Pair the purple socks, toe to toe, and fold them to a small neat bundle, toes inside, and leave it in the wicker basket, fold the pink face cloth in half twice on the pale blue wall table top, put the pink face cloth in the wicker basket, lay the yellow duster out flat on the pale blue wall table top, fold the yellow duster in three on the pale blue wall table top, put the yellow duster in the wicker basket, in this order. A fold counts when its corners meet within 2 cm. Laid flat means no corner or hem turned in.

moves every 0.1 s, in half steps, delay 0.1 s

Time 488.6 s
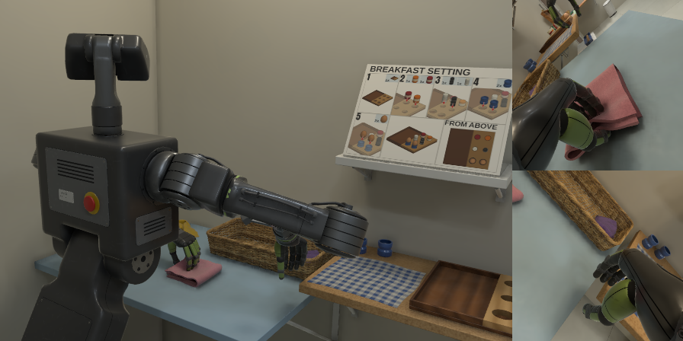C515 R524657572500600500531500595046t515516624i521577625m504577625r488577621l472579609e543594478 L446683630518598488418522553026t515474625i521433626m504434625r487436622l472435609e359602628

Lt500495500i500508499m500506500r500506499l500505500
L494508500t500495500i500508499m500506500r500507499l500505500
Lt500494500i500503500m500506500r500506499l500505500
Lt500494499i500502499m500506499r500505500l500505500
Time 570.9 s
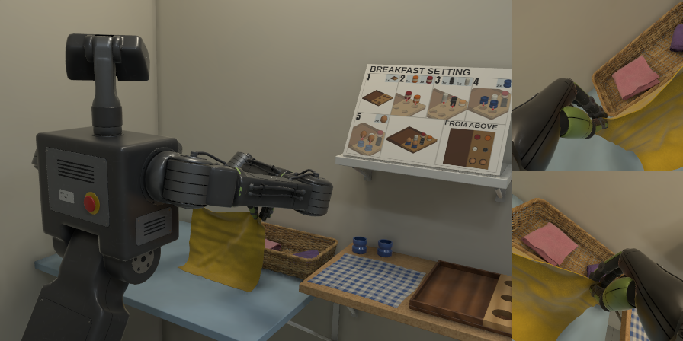C515 R505633621505600507554491584000t518548621i527555626m505552624r488548622l472551609e535591535 L458632651505600507444509418000t517460625i521448626m508451626r488453621l472451609e364598630

R509442511504500498500 L509446514504498498500
R510444512504500498500 L510446512504500496500
R508450512503500497500e498472511 L509450511
R506460508503500497500e499474507 L506460508504500498500
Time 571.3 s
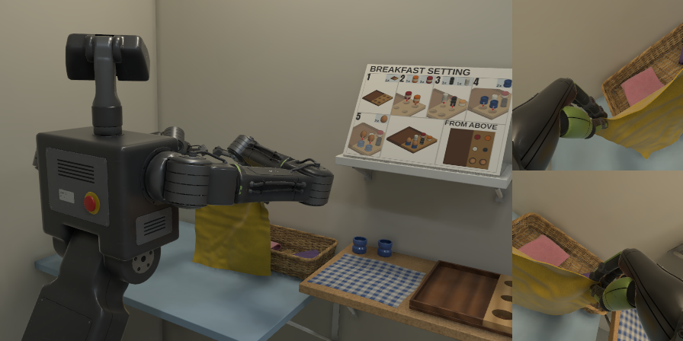C515 R507620625507599510554488583000t518548621i527555626m505552624r488548622l472551609e535584537 L460620655507599510446512417000t517460625i521448626m508451626r488453621l472451609e367593632

R503478503 L502476504
R501490499
L500498497
L500498497
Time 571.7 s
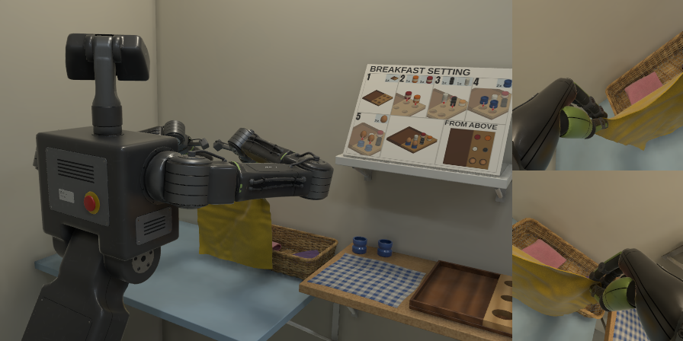C515 R507617625507599511554487583000t518548621i527555626m505552624r488548622l472551609e535582537 L460617656507599512446514417000t517460625i521448626m508451626r488453621l472451609e368591633

hold
hold
hold
hold
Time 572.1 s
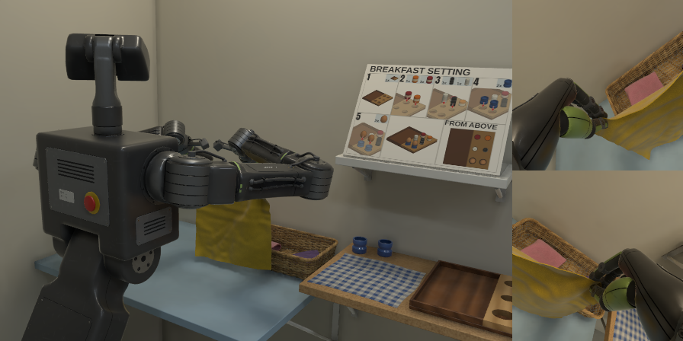C515 R507617625507599511554487583000t518548621i527555626m505552624r488548622l472551609e535582537 L460617656507599512446514417000t517460625i521448626m508451626r488453621l472451609e368591633

hold
hold
hold
hold
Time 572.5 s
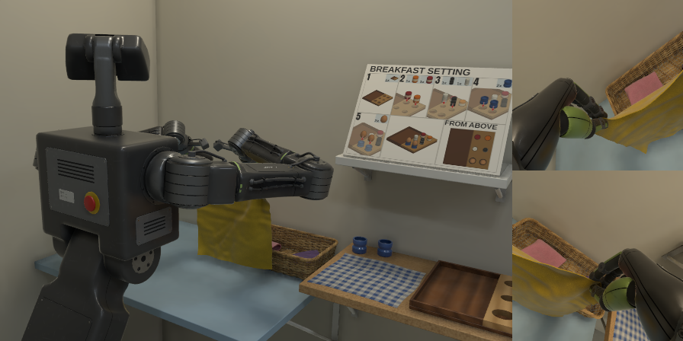C515 R507617625507599511554487583000t518548621i527555626m505552624r488548622l472551609e535582537 L460617656507599512446514417000t517460625i521448626m508451626r488453621l472451609e368591633

hold
hold
hold
hold
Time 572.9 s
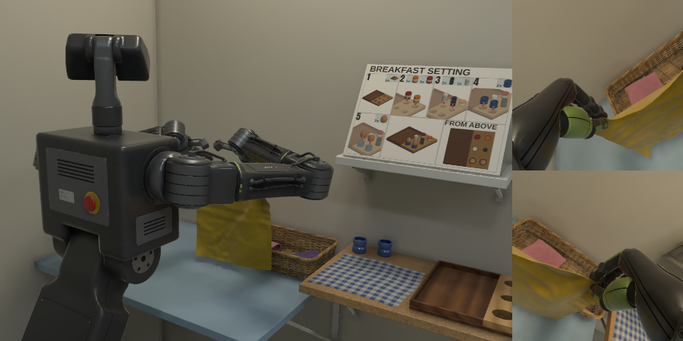C515 R507617625507599511554487583000t518548621i527555626m505552624r488548622l472551609e535582537 L460617656507599512446514417000t517460625i521448626m508451626r488453621l472451609e368591633

hold
hold
hold
hold
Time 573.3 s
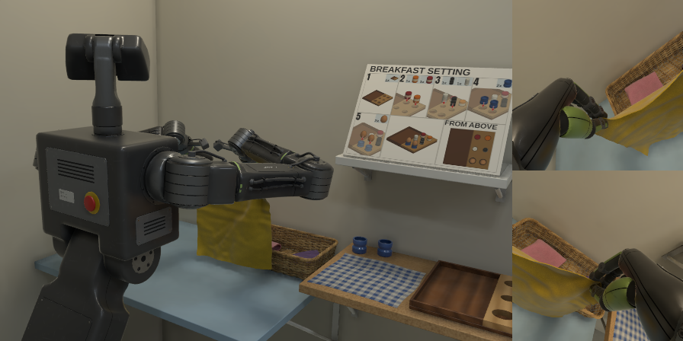C515 R507617625507599511554487583000t518548621i527555626m505552624r488548622l472551609e535582537 L460617656507599512446514417000t517460625i521448626m508451626r488453621l472451609e368591633

hold
hold
hold
hold
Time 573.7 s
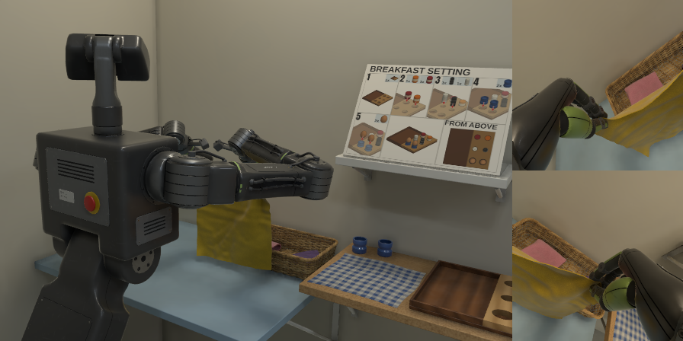C515 R507617625507599511554487583000t518548621i527555626m505552624r488548622l472551609e535582537 L460617656507599512446514417000t517460625i521448626m508451626r488453621l472451609e368591633

hold
hold
hold
R501494499 L500494497
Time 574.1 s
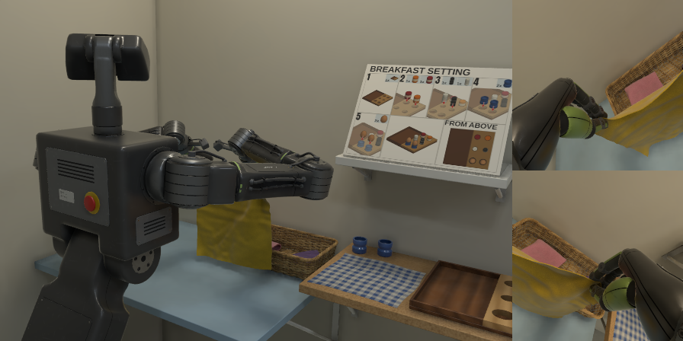C515 R507617625507599511554487583000t518548621i527555626m505552624r488548622l472551609e535582537 L460617656507599512446514417000t517460625i521448626m508451626r488453621l472451609e368591633

R503480500503500500500 L500480500
R501466501 L503466503
R501460501 L504462501500498500500
R501464501 L503466500
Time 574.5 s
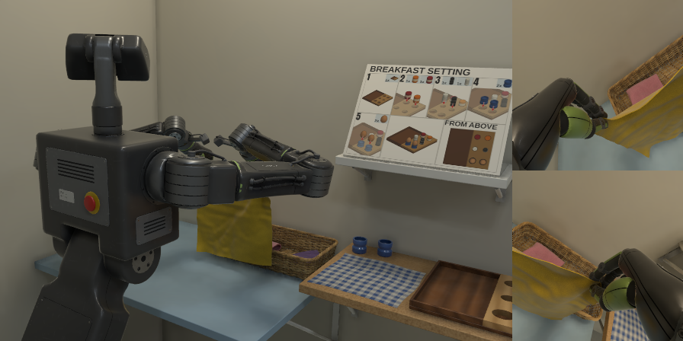C515 R508612626508599512554486583000t518548621i527555626m505552624r488548622l472551609e535580537 L461612657507599512446514417000t517460625i521448626m508451626r488453621l472451609e368590633

R501478499 L500478500
hold
hold
hold
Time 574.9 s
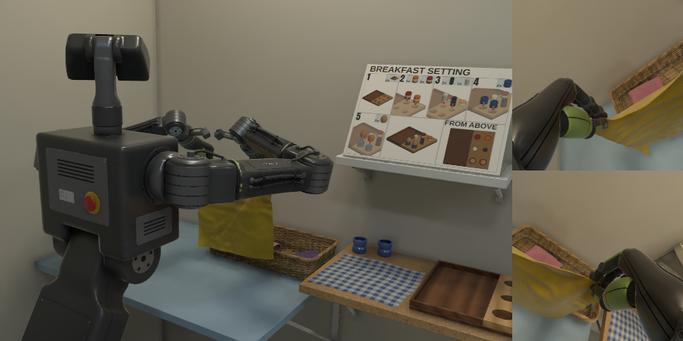C515 R508609626508599512554486583000t518548621i527555626m505552624r488548622l472551609e535578538 L461609657507599512446514417000t517460625i521448626m508451626r488453621l472451609e370588634

hold
hold
hold
hold
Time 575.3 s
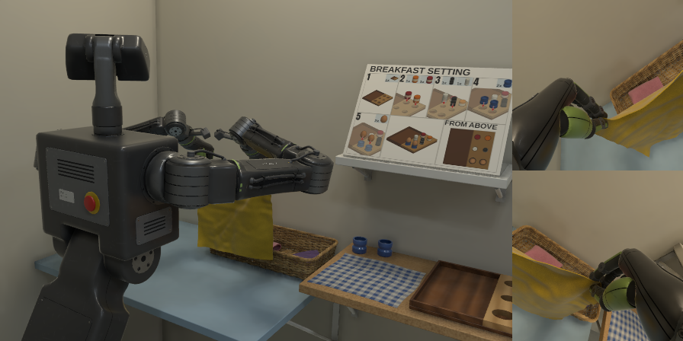C515 R508609626507599512554486583000t518548621i527555626m505552624r488548622l472551609e535578538 L461609657507599512446514417000t517460625i521448626m508451626r488453621l472451609e370588634

hold
R489500479494502503500 L491498481496500502500
R477500460489502506500 L478496461489500506500
R466498442483500509500 L468496441482500511500
R460498428479500514500e505490491 L461496427479500514500e490486502
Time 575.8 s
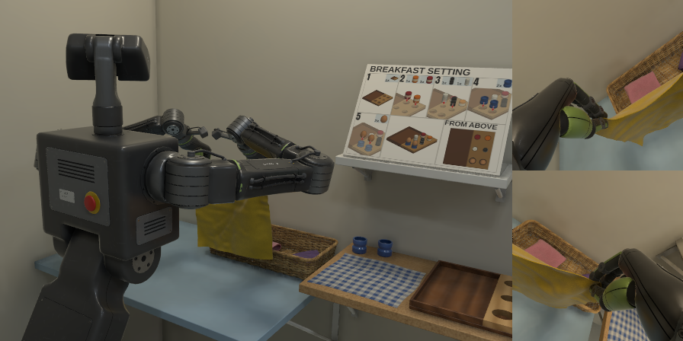C515 R504609621504600506555492583000t518548621i527555626m505552624r488548622l472551609e535578537 L458609652504600506446507416000t517460625i521448626m508451626r488453621l472451609e369587634

R458498421477500514500 L457498420477500514500
R457498420475500515500 L454498420475500515500
R455498421474498517500e504494496 L455500421474502517500e492484500
R455502421472498515500e505478488 L457500423474502517500e486462501
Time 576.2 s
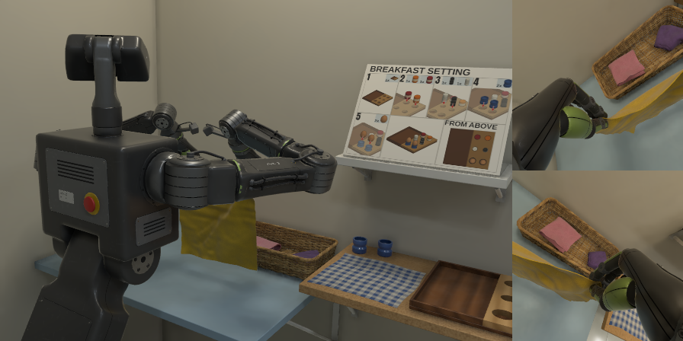C515 R494609604493599490554513583000t518548621i527555626m505552624r488548622l472551609e536577535 L447609634493599489446487417000t517460625i521448626m508451626r488453621l472451609e366585634

R458502427474500514500e505470491 L458500427474500517500e480456501
R460504431475500515500e505470491 L461502430475498515500e485460502
R463506434474500517500e504476490 L463504434475500515500e486472498
R464504435474500517500e502476491 L464504435474500517500e489474498
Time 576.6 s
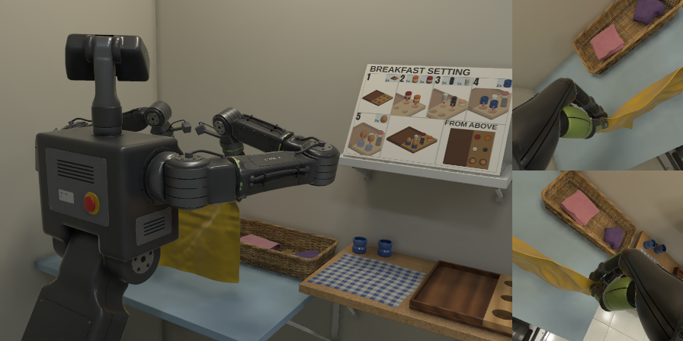C515 R484610588482594472551534579000t518549621i527555626m505552624r488548622l472551609e538572533 L438610618482594472449467421000t517460625i521448626m508451626r488453621l472451609e362577634

R463506437474500517500e504488493 L464506435474500517500e494486500
R463506437475500515500m500492497e503504497 L464506435474500517500t503463480e496498502
R463508437475500515500e501510499 L464506435474500517500
R465508438475500515500 L465506438475500515500
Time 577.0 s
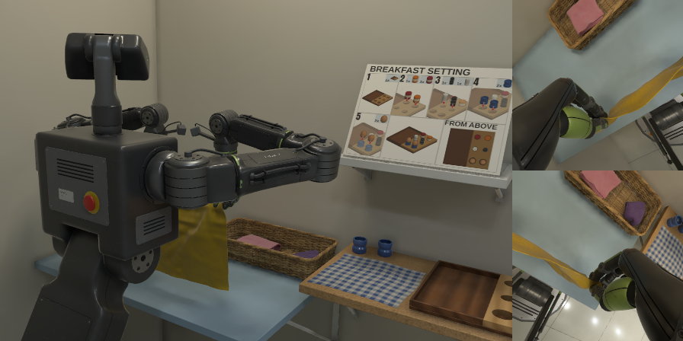C515 R476611574470584455546554571000t518549621i527555626m504552624r488548622l472551609e538569531 L429611604471584455454446429000t517459625i521448626m508451626r488453621l472451609e360574633

R472504447479500511500t501523487 L471504449479500511500
R480502463485500508500l500499500 L480502463485500508500
R489502482 L491500481
R497500494497500503500
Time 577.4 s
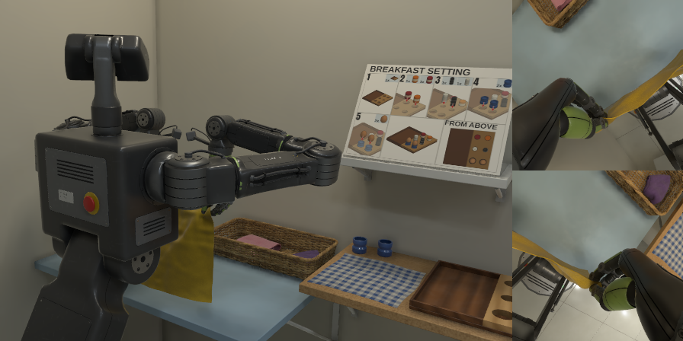C515 R470612564464575445541566563000t518549621i527555626m504552624r488548622l472550609e539571531 L423612594464575444459434437000t517459625i521448626m508451626r488453621l472451609e359576633

Ri492481491 L500498497499500501500
hold
hold
hold
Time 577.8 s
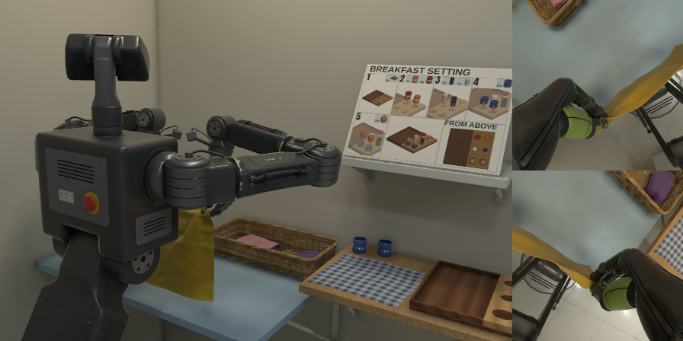C515 R470612564463574444541567562000t518549621i526555626m504552624r488548622l472550609e539572531 L423612594464574444459433438000t517459625i521448626m508451626r488453621l472451609e359576633

Rt502523487
R500498497
hold
hold
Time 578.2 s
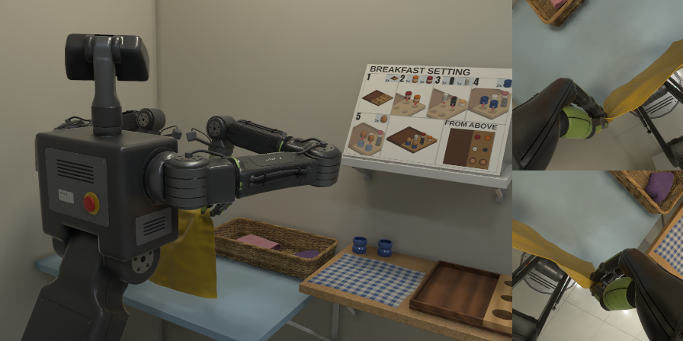C515 R470612564463574444541567562000t518549621i526555626m504552625r488548622l472550609e539572531 L423612594464574444459433438000t517459625i521448626m508451626r488453621l472451609e360576633

hold
hold
hold
hold
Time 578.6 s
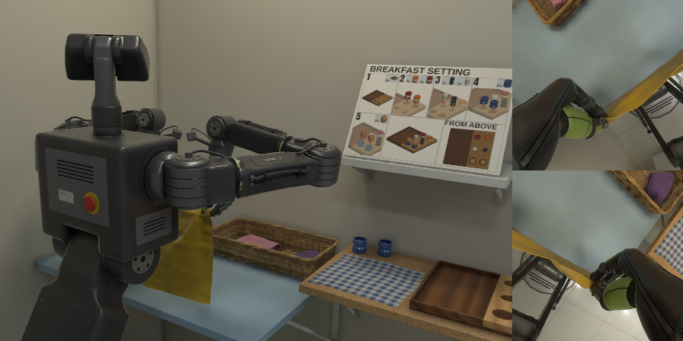C515 R470612564463574444541567562000t518549621i526555626m504552625r488548622l472550609e539572531 L423612594464574444459433438000t517459625i521448626m508451626r488453621l472451609e360576633

hold
hold
hold
hold
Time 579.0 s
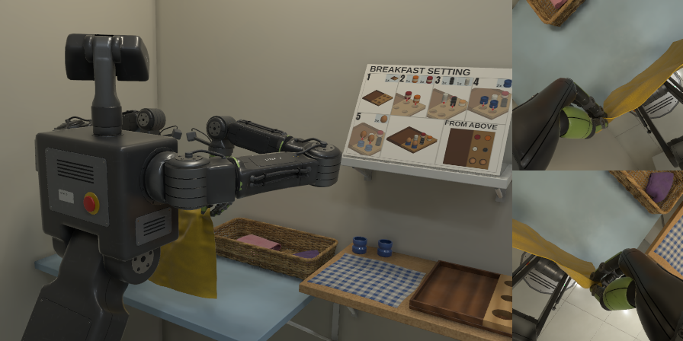C515 R470612564463574444541567562000t518549621i526555626m504552625r488548622l472550609e539572531 L423612594464574444459433438000t517459625i521448626m508451626r488453621l472451609e360576633

hold
hold
hold
hold
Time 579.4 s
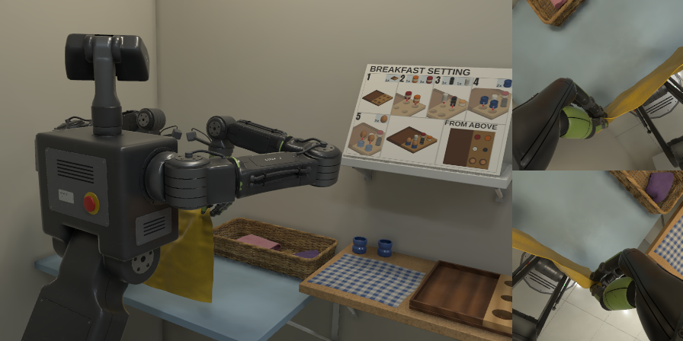C515 R470612564463574444541567562000t518549621i526555626m504552625r488548622l472550609e539572531 L423612594464574444459433438000t517459625i521448626m508451626r488453621l472451609e360576633

hold
hold
hold
hold
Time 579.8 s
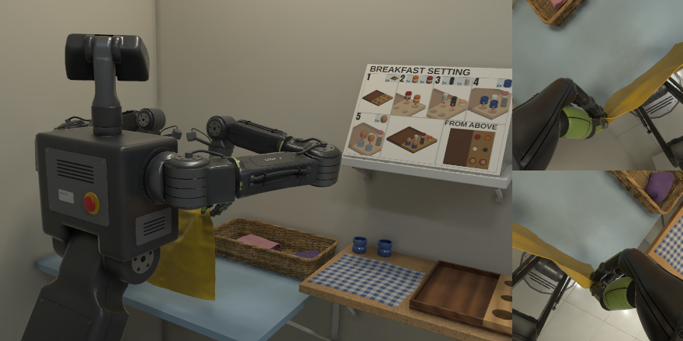C515 R470612564463574444541567562000t518549621i526555626m504552625r488548622l472550609e539572531 L423612594464574444459433438000t517459625i521448626m508451626r488453621l472451609e360576633

hold
hold
hold
hold
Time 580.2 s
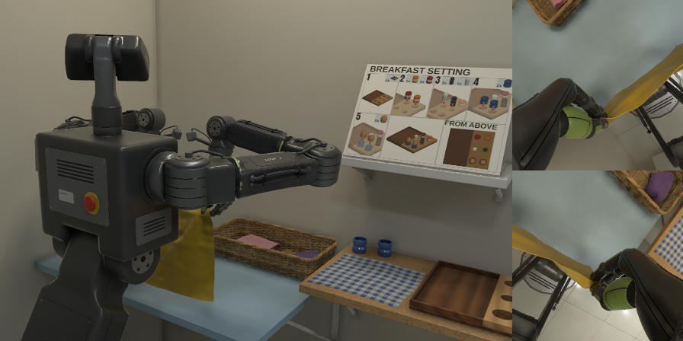C515 R470612564463574444541567562000t518549621i526555626m504552625r488548622l472550609e539572531 L423612594464574444459433438000t517459625i521448626m508451626r488453621l472451609e360576633

hold
hold
hold
hold
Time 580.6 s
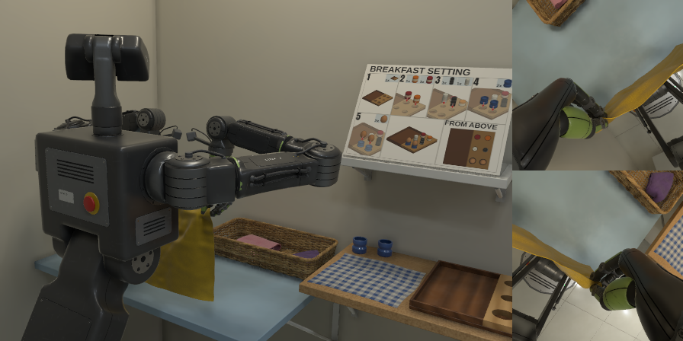C515 R470612564463574444541567562000t518549621i526555626m504552625r488548622l472550609e539572531 L423612594464574444459433438000t517459625i521448626m508451626r488453621l472451609e360576633

hold
hold
R503514503501498499500 L502516504503500500500
R509532508504498498500 L502534513504500498500
R515540516507500495500 L505540518506500497500
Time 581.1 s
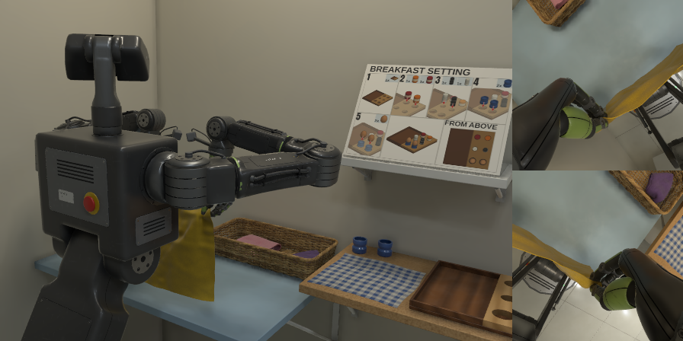C515 R470614564464575444541566563000t518549621i526555626m504552625r488548622l472550609e539572531 L423614595464575444459434437000t517459625i521448626m508451626r488453621l472451609e359577633

R518538522508500494500 L511540524508500497500
R520536529510500495500 L516536530510500495500
R521532533511500494500 L520532534511500494500
R524532536511500494500 L523534537512500492500
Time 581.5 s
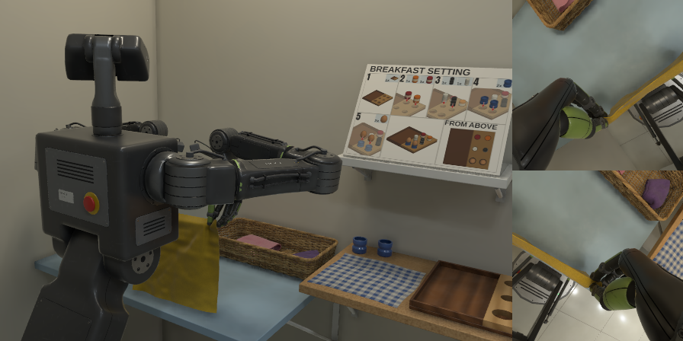C515 R474623569467579448543561566000t518549621i526555626m504552625r488548622l472550609e539577530 L426623600466579448457438434000t517459625i522448626m508451626r488453621l472451609e358581633

R526536540511500494500 L524538539512500492500
R526540543511500494500 L526540543511500494500
R528542544512500492500 L529542545511500494500
R529542545512500492500 L529542545512500492500e507510501
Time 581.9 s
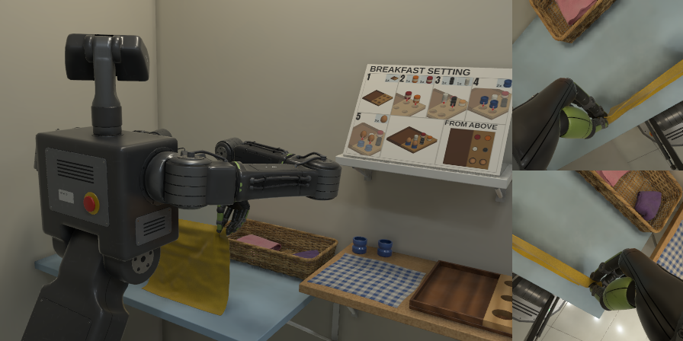C515 R480631579471584454545554571000t518549621i526555626m504552625r488548622l472550609e539581530 L432632610470584455454446429000t517459625i522448626m508451626r488453621l472451609e359585632

R529542545511500494500 L529542545511500491500
R528544544511500494500 L528544544510500492500
R526546543512500492500e495516506 L526546543511500494500
R526548543512500492500e493516507 L526548543512498492500
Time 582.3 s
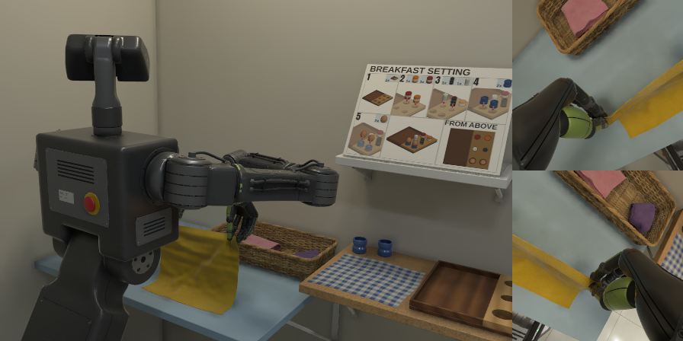C515 R487642589475589461548546575000t518549621i526555626m504552625r488548622l472550609e538585532 L438642620474588461452453426000t517459625i522448626m508451626r488453621l472451609e361588632

R526550540511500494500e493524505 L524552539511498494500
R524552539510502495500e492524506 L524552539511500494500
R523552537511502494500 L524552539511500494500
R523552537511500494500 L523552537510500492500
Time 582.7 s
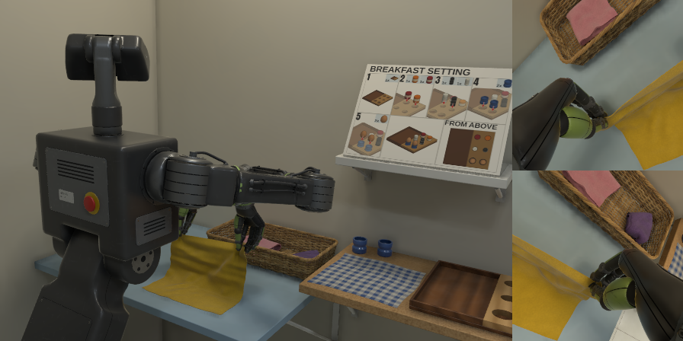C515 R493653599480592467550538578000t518549621i526555626m504552624r488548622l472550609e536590533 L445654630478592468450462423000t517459625i522448626m508451626r488453621l472451609e365593632

R524552536511500494500 L521552536510500492500
R521548533511500494500 L520550532511500494500
R518548527510502495500 L518548527511500494500
R517548526510502495500 L517548526510498492500
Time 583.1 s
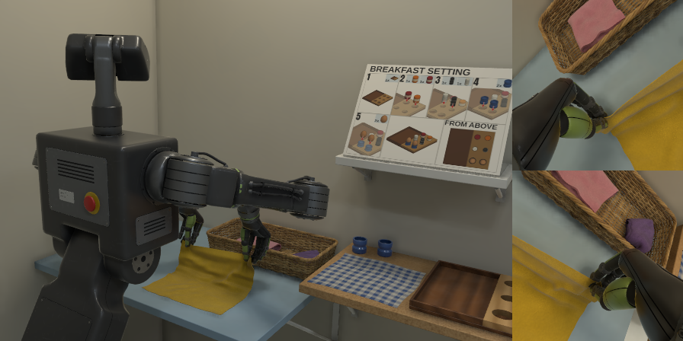C515 R498665607484595474551530580000t518549621i526555626m504552624r488548622l472550609e533595535 L450666638483595474448469420000t517459625i522448626m508451626r488453621l472451609e368598631

R515546525510500495500 L515548525510498492500
R512540519510500495500 L514540521510500495500
R511534515510500495500e489516506 L512534516510500495500
R509528514510500495500e490512508 L509528514508500494500
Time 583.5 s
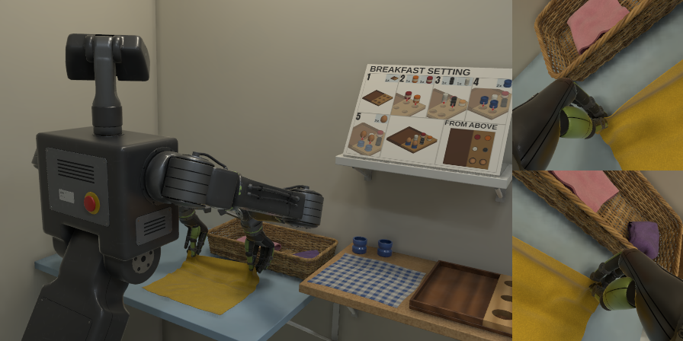C515 R502677614488597481552522582000t518549621i526555626m504552624r488548622l472550609e530602537 L454677645487597481447477418000t517459625i522448626m508451626r488453621l472451609e372605629

R506522511508502497500 L505522510507500495500
R503512503 L502512504e506502500
R501502499501500499500
L501496499501500499500
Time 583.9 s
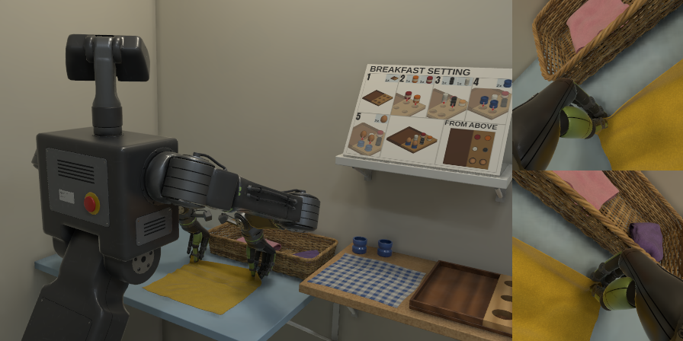C515 R504681616490598485553518583000t517549621i526555626m504552624r488548622l472550609e529604537 L455682647489598485446481418000t517459625i522448626m508451626r488453621l472451609e372606628

hold
hold
L499498499
hold
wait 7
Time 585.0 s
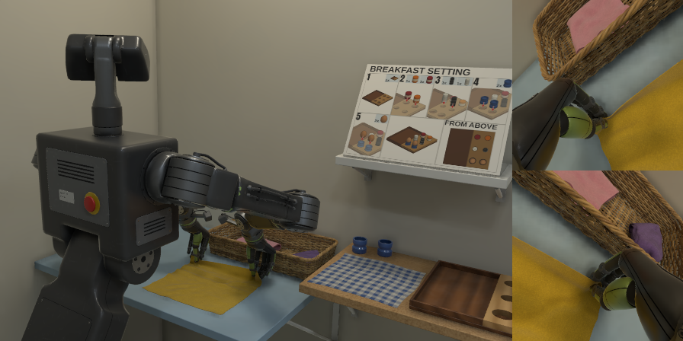C515 R504681616491598485553518583000t517549621i526555626m504552624r488548622l472550609e529603538 L456682647490598485446482418000t517459625i522448626m508451626r488453621l472451609e372606629

hold
hold
hold
hold
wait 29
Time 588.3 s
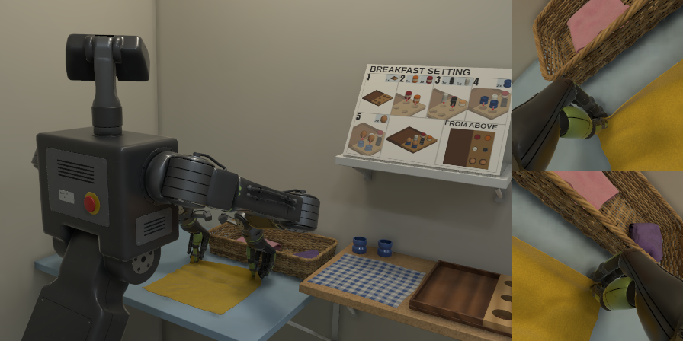C515 R504681616491598485553518583000t517549621i526555626m504552624r488548622l472550609e529604538 L456682647490598485446482418000t517459625i522448626m508451626r488453621l472451609e372606629

hold
hold
hold
hold
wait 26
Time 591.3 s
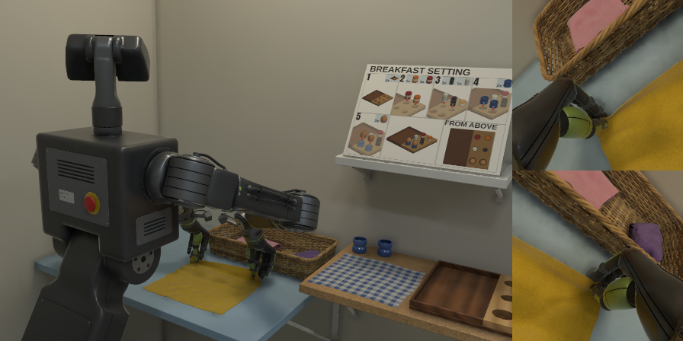C515 R504681616491598485553518583000t518549621i526555626m504552624r488548622l472550609e529604538 L456682647490598485446482418000t517459625i522448626m508451626r488453621l472451609e372606629

R500500500t502522487 L500498500t503464481i497522490
R501500501503500500500t500513493i494487494m501497498r500504500l499504500 L501496501503500500500t501475488i499511496m497506496r500496501l500496500
R501500501504500498500t498495501i496498498m500505500r500507500l499510500 L501496501504498498500t499495496i499500498m496495498r500493500l501493500
R503498500504502498500t498483503i497506499m500510501r500512500l499513501 L503498500503498497500t498508499i499492500m498488500r500488500l499486501
